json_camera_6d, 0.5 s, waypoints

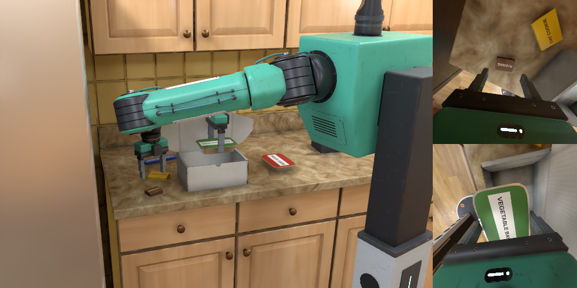R -2 0 1607, -2 94 33, -32 -32 89, 102. L -227 101 1558, 0 94 35, 77 -22 59, 73. Base. Camera 710, 1 -94 -34
{"right": {"position": [-0.002, 0.000, 1.607], "rotation": [-0.947, 0.090, -0.307, -0.319, -0.323, 0.891], "gripper": 0.102}, "left": {"position": [-0.227, 0.101, 1.558], "rotation": [-0.633, -0.272, 0.725, 0.774, -0.217, 0.595], "gripper": 0.073}, "base": [0.000, 0.000, 0.000]}

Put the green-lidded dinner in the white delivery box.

{"right": {"position": [-0.011, -0.001, 1.604], "rotation": [-0.942, 0.090, -0.323, -0.334, -0.324, 0.885], "gripper": 0.100}, "left": {"position": [-0.227, 0.101, 1.558], "rotation": [-0.633, -0.272, 0.725, 0.774, -0.216, 0.595], "gripper": 0.073}, "base": [0.000, 0.000, 0.001]}
